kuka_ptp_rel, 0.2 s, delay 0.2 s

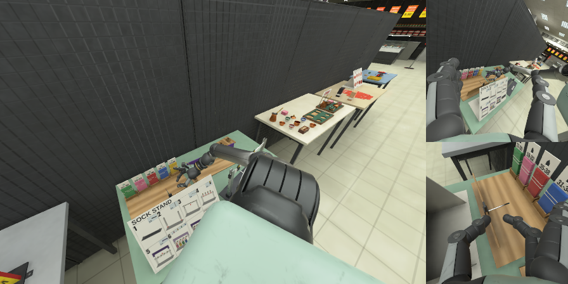R joints 3 53 -11 69 -53 21 106, 525 -410 158, 52 62 -58, 77 -64 0, 21, tips 0 -20 145, 23 99 133, 0 19 147, -23 102 129. L joints -27 133 -18 129 58 28 -156, 455 157 598, 29 -95 -7, -88 -30 38, 126, tips 0 76 145, 23 -74 147, 0 -74 147, -23 -74 147. Torso joints 905. Base. Head -60 40. Camera 96 -75 892, 38 -67 -64, -87 -50 0

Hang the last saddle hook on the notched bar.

R: PTP_REL {A1 5.79, A2 -0.85, A3 -6.00, A4 -5.31, A5 -3.34, A6 2.09, A7 -4.77}
R: GRIP(21.6)
L: PTP_REL {A1 0.18, A2 0.04, A3 -0.19, A4 0.19, A5 0.02, A6 0.00, A7 -0.12}
